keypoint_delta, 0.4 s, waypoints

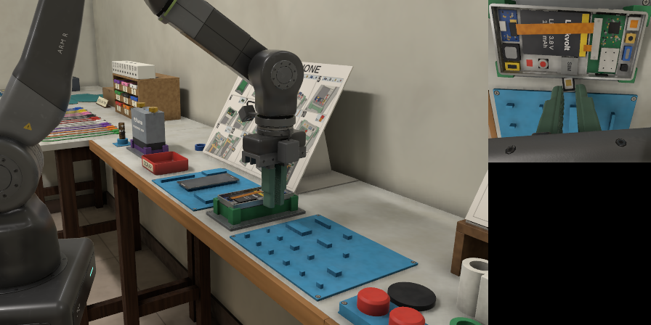R 54 291 804, 0 100 0, 78 0 63, 13. Camera 333, 0 27 96, 100 0 0

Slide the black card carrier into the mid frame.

R499502501504500504497500498
